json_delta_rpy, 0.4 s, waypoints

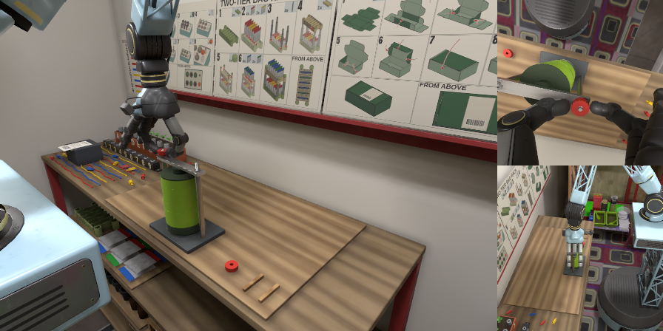R 514 286 995, 0 0 -100, -14 99 0, 31, tips 0 -28 158, 30 124 157, 0 26 160, -30 124 157. Base. Camera 81 -400 1275, 69 62 -38, 66 -75 -2

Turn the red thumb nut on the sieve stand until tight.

{"arm": {"position": {"x": -0.2, "y": 0.4, "z": -0.6}, "rotation": {"roll": 0.1, "pitch": 0.0, "yaw": 43.2}, "thumb": {"thumb_x": 0.0, "thumb_y": 0.2, "thumb_z": 0.0}, "index": {"index_x": 0.0, "index_y": 0.0, "index_z": 0.3}, "middle": {"middle_x": 0.0, "middle_y": -0.3, "middle_z": 0.0}, "ring": {"ring_x": 0.0, "ring_y": -0.2, "ring_z": 0.3}}}
